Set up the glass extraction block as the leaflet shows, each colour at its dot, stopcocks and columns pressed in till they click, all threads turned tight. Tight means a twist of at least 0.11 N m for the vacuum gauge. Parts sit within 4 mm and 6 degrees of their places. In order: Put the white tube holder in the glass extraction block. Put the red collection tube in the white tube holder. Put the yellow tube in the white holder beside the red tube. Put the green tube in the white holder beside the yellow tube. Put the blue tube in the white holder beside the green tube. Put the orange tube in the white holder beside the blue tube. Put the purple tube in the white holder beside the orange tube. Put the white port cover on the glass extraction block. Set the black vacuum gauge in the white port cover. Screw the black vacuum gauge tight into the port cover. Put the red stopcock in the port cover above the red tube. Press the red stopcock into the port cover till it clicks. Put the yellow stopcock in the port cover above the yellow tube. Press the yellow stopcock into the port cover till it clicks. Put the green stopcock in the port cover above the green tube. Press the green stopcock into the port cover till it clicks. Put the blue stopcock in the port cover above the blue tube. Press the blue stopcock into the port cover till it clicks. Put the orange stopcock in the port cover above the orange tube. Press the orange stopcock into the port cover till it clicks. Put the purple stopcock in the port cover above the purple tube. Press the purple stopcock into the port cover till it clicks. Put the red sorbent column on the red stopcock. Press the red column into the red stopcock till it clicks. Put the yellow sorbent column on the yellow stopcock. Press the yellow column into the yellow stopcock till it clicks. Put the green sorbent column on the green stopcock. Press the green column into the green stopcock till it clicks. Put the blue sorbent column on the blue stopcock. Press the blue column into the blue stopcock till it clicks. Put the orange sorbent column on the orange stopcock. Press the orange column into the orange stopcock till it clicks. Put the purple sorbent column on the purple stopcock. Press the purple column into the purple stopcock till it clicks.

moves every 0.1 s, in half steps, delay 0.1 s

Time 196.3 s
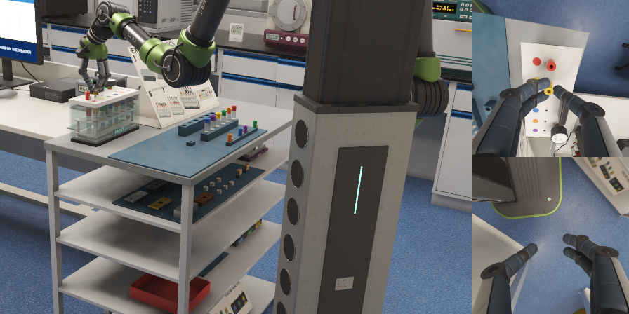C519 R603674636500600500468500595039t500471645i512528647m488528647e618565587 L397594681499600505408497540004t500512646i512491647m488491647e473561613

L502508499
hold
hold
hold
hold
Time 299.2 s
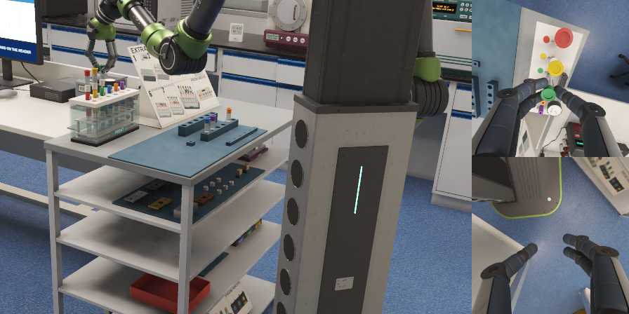C519 R603674636500600500468500595039t500471645i512528647m488528647e618565587 L401581690500600500403500526007t500512646i512488647m488489647e470556623

hold
hold
hold
Li500502500m500503499
Lt500499500i500501500m500501500
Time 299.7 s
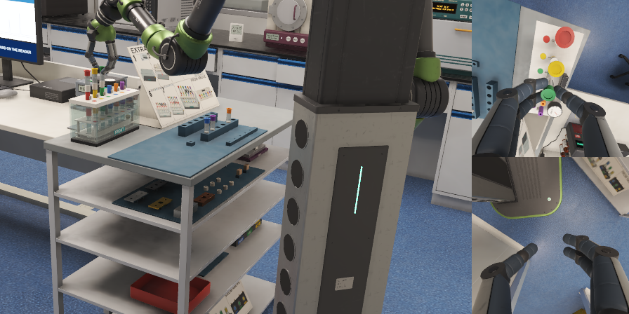C519 R603674636500600500468500595039t500471645i512528647m488528647e618565587 L401582690500600500404500526007t500512646i512488647m488489647e470556623

Lt500501500i500499500m500499500
Lt500502500i500498500m500498500
Lt500504500i500496500m500497500
Lt500505500i500495500m500495500
Lt500508500i500493500m500491500
Lm500493499
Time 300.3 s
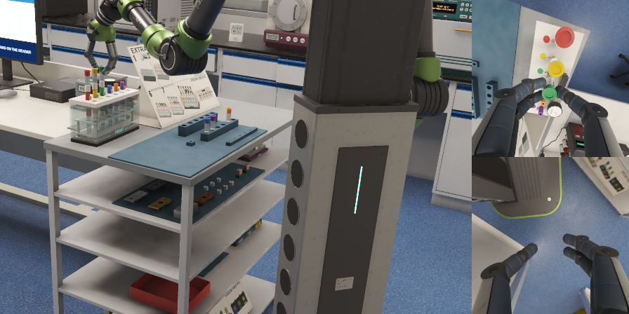C519 R603674636500600500468500595039t500471645i512528647m488528647e618565587 L401582690500600500404500526014t500516646i512485647m488485648e470556623

Lm500496499
hold
L501494496
L501480496
L503462497
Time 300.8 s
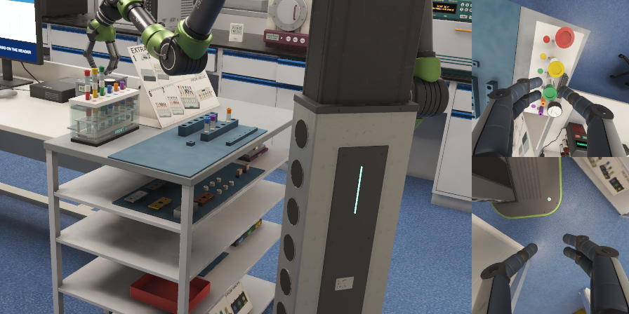C519 R603674636500600500468500595039t500471645i512528647m488528647e618565587 L401581689500600500404500526026t500522646i512479647m488479647e470556623

L507454498
L516458496
L525474492
L534488488
L530506489
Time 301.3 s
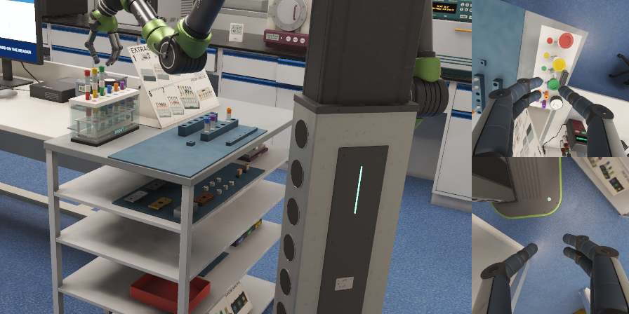C519 R603674636500600500468500595039t500471645i512528647m488528647e618565587 L403574689500600501404499526026t500522646i512479647m488479647e470555624

L521516491
L512522495
L505520497
L502520499
L502524499499500498500
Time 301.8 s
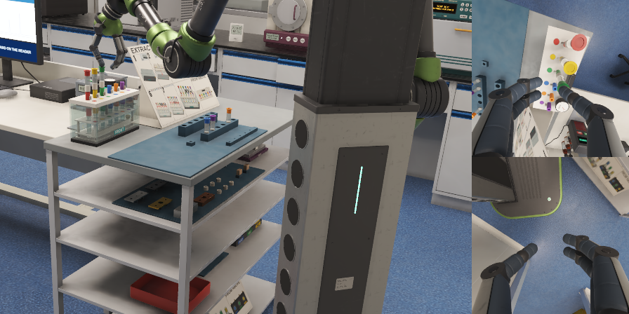C519 R603674636500600500468500595039t500471645i512528647m488528647e618565587 L406576688499600501404499526025t500521645i512479647m488479647e473557622

L502524499
hold
hold
L504502499t500504502
L511486499
L529476501t500504502
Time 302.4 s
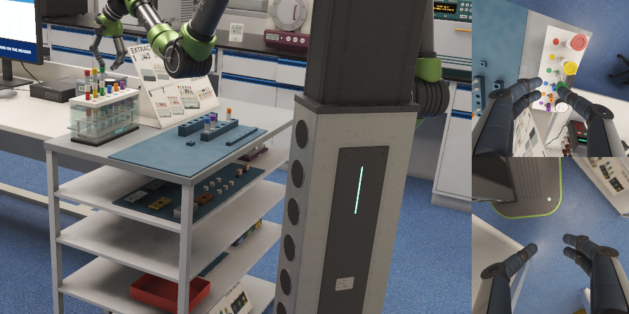C519 R603674636500600500468500595039t500471645i512528647m488528647e618565587 L406577688498600501403498526024t500520644i512479647m488479647e473557622

L553474501t500502501
L584488503t500499500
L609510503500502500500
L621530504t500498499
L622542506t500499499
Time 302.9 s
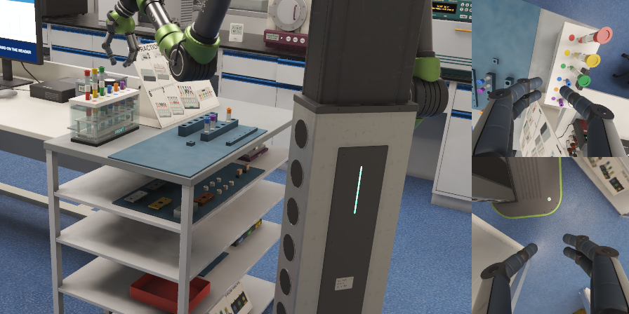C519 R603674636500600500468500595039t500471645i512528647m488528647e618565587 L418575688500600500404500526027t500523646i512479647m488479647e478560621

L620552506
L618556507500502498500
L616560505
L614560504
L614562504500502500500
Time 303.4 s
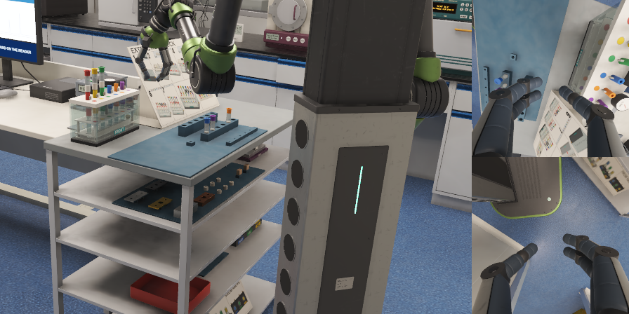C519 R603674636500600500468500595039t500471645i512528647m488528647e618565587 L444585690500600500404500528026t500522645i512479647m488479647e491566613

L614564504
L614566506
L612566506500502498500
L608564505
L600560503500502498500
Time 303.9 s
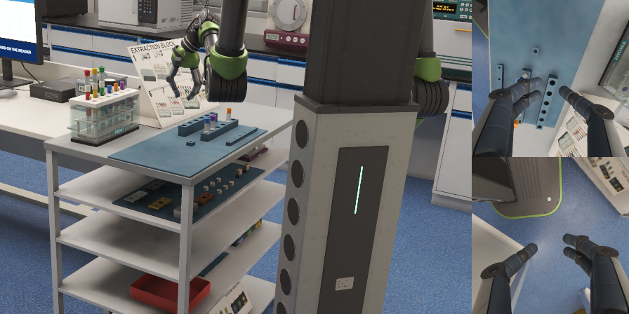C519 R603674636500600500468500595039t500471645i512528647m488528647e618565587 L468599692499600500404499529026t500522645i512479647m488479647e500569605

L582552502
L560540501500502500500
L533522500
hold
hold
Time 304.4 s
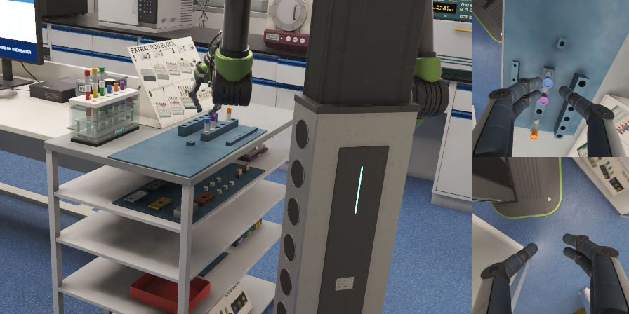C519 R603674636500600500468500595039t500471645i512528647m488528647e618565587 L484610693499600500405499530026t500522645i512479647m488479647e503569603

L500500498
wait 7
L499500498
hold
hold
hold
hold
hold
hold
L500516498
L500532498
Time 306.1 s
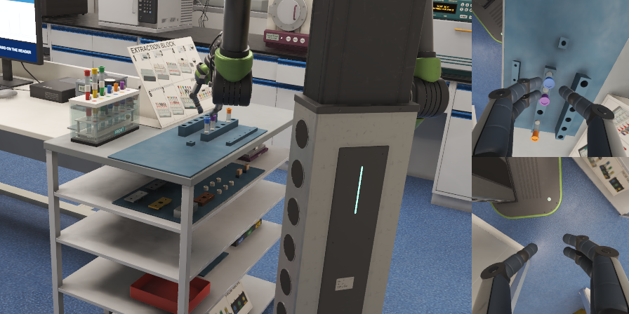C519 R603674636500600500468500595039t500471645i512528647m488528647e618565587 L485610693500600500405500530026t500522645i512479647m488479647e503569602

L501546496
L500544498
L501532496
hold
hold
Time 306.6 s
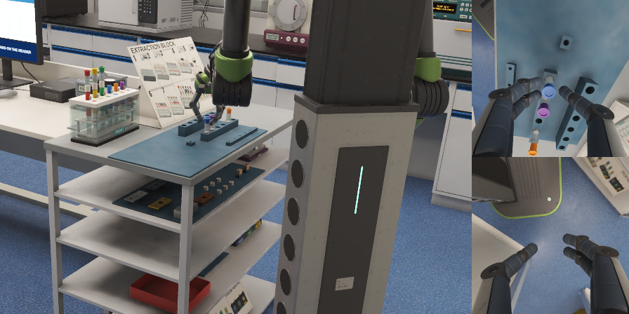C519 R603674636500600500468500595039t500471645i512528647m488528647e618565587 L485617693500600500405500530026t500522645i512479647m488479647e503570602

hold
hold
Lt500495500i500506499m500505500
hold
Li500506500m500505500
Lt500495500i500505500m500505500
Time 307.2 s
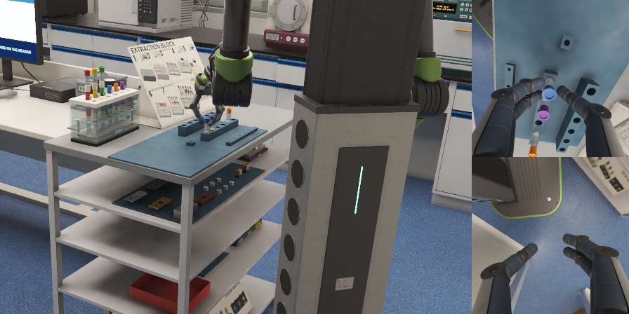C519 R603674636500600500468500595039t500471645i512528647m488528647e618565587 L485619693500600500405500530018t500518645i512484646m488483647e503570601

Li500505500m500505500
Lt500495500i500505500m500505500
Lt500495500i500505500m500505500
Lt500501500i500502500m500505500
Lt500498499i500502499m500502499
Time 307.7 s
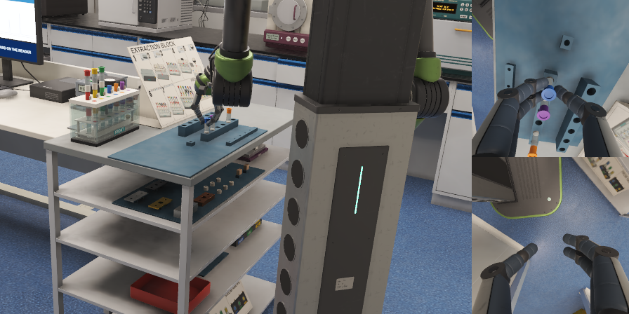C519 R603674636500600500468500595039t500471645i512528647m488528647e618565587 L485619693500600500405500530008t500513646i512489647m488488647e503570601

Lt500496498i500503498m500502498
L499490498t500494498i500503499m500502499
L499470498
L494450499t500496499m500503499
L485438500
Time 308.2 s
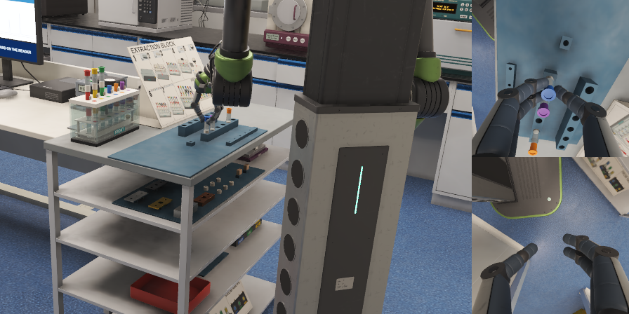C519 R603674636500600500468500595039t500471645i512528647m488528647e618565587 L484616693500600500405500530007t500513645i512489647m488488647e503570601

L465436501
L434434502
L406434505500498500500
L387434506
L381438507500498500500
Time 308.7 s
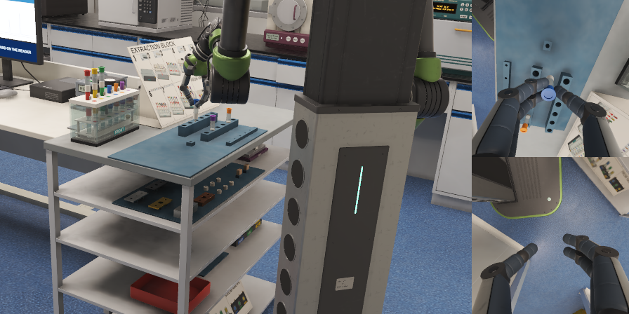C519 R603674636500600500468500595039t500471645i512528647m488528647e618565587 L473602694500600500404500530007t500513645i512489647m488489647e501569605

L379442506500498500500
L377444506
L377446506
L375446505500498502500
L374450507
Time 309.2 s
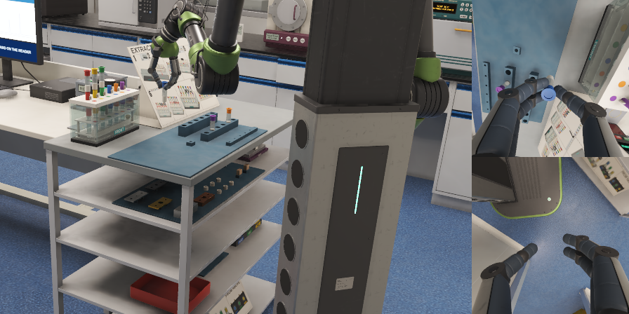C519 R603674636500600500468500595039t500471645i512528647m488528647e618565587 L447590695501600500404501529007t500513645i512489647m488489647e493566614

L374452507
L372452507502498500500
L375454505
L379458506502498500500
L393466506500498502500
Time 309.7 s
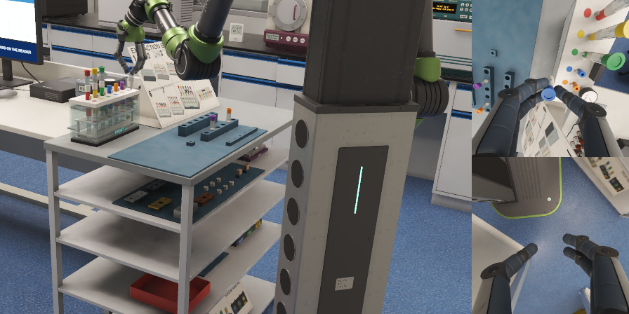C519 R603674636500600500468500595039t500471645i512528647m488528647e618565587 L419581697501600500404501527007t500513645i512489647m488489647e479559624

L417478504
L446488501
L473496499
hold
hold
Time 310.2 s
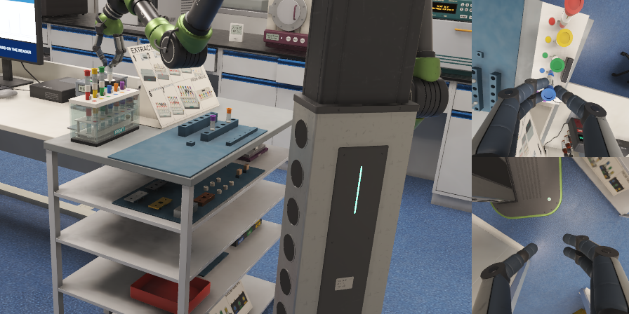C519 R603674636500600500468500595039t500471645i512528647m488528647e618565587 L405578698501600499404501527007t500513645i512489647m488489647e470552629

hold
hold
hold
L502498499
hold
L504498499
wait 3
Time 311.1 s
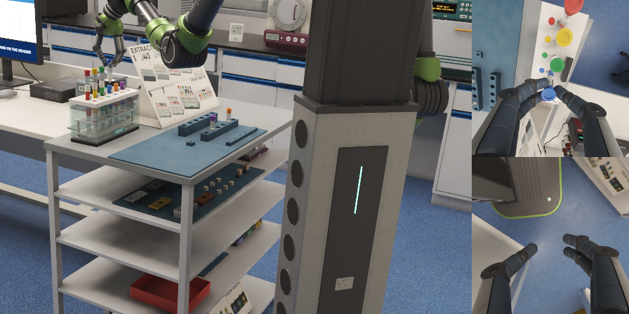C519 R603674636500600500468500595039t500471645i512528647m488528647e618565587 L405578698500600500404500527007t500513645i512489647m488489647e470552629

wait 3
L500504498
L499510498
L499512498
L500512498
L500512498
L502512499
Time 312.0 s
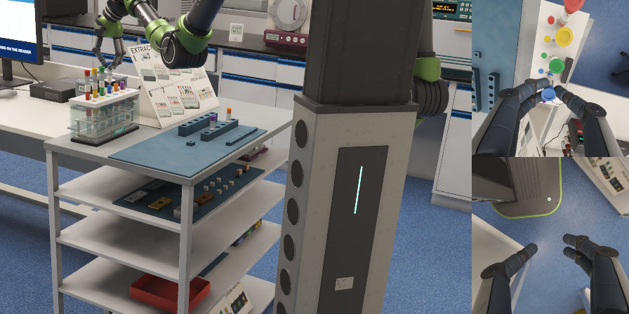C519 R603674636500600500468500595039t500471645i512528647m488528647e618565587 L405579698500600500404500527007t500513645i512489647m488489647e470553628

L500508498
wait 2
L502498499
hold
Lt500497499m500502499
Lt500499500i500501500m500501500
Lt500501500i500499500m500499500
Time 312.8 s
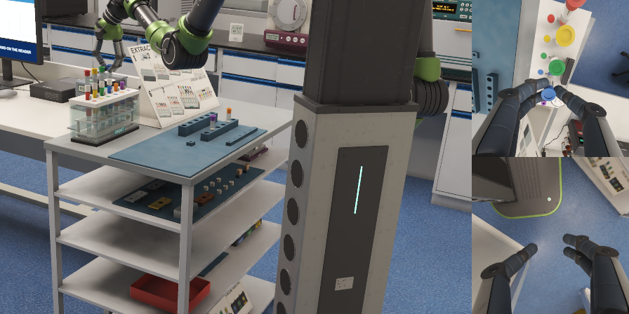C519 R603674636500600500468500595039t500471645i512528647m488528647e618565587 L405581698500600500404500527007t500513645i512489647m488489647e470553628

Lt500502500i500498500m500498500
Lt500504500i500496500m500496500
Lt500505500i500495500m500495500
Lt500507500i500491500m500492500
hold
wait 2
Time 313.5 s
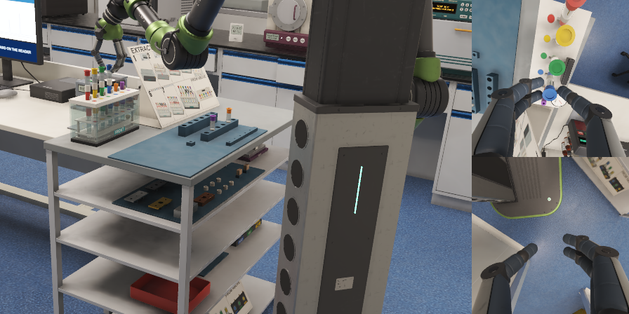C519 R603674636500600500468500595039t500471645i512528647m488528647e618565587 L405581698500600500404500527023t500521646i512481647m488480647e470553628

L502496499
L502480499
L503464497
L507454496
L514460493
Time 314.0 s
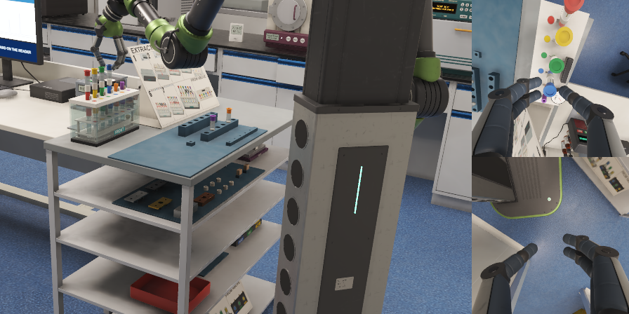C519 R603674636500600500468500595039t500471645i512528647m488528647e618565587 L405578698500600500404500527027t500522646i512478647m488479647e470553628

L525472492
L534488490
L529506491
L520518493
L509522498
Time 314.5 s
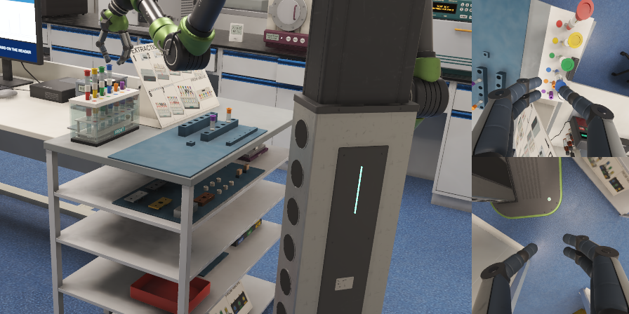C519 R603674636500600500468500595039t500471645i512528647m488528647e618565587 L410575697500600500404500527027t500522646i512478647m488479647e472554628

L504520499
L502520499
L503524497i500501499
Lt500502501
hold
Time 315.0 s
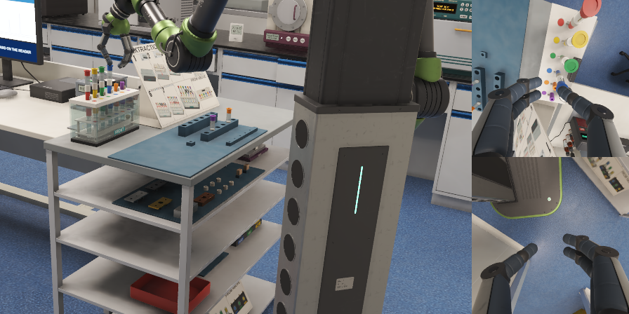C519 R603674636500600500468500595039t500471645i512528647m488528647e618565587 L410577697499600500404499526024t500520644i512479647m488479647e473555627

Lt500504502
L502520499499500496500
Lt500505502
L503516497t500505503
L505502497t500506503
L510484501t500506503
L532476510
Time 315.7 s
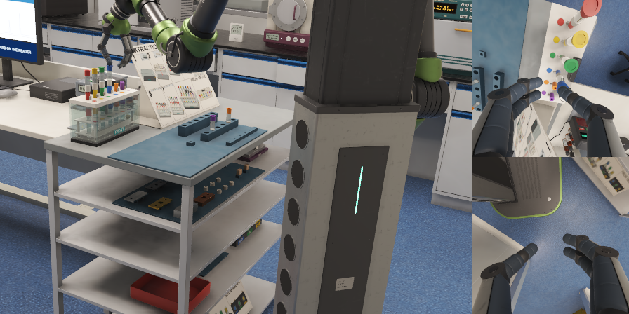C519 R603674636500600500468500595039t500471645i512528647m488528647e618566587 L410577697498600501404498526025t500521645i512480646m488479647e473555627

L559474521
L592488529t500498499
L615506533t500497499
L625524538500502500500t500497499
L626534540t500498499
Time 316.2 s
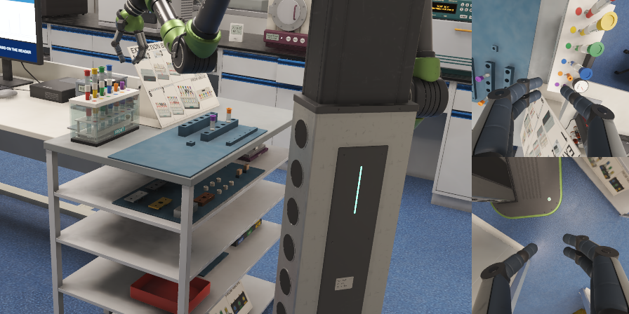C519 R603674636500600500468500595039t500471645i512528647m488528647e618565587 L421574701500600500404500526029t500525647i512480646m488479647e478556629

L622544541
L620546541
L620550541
L620552539500502500500
L618552538
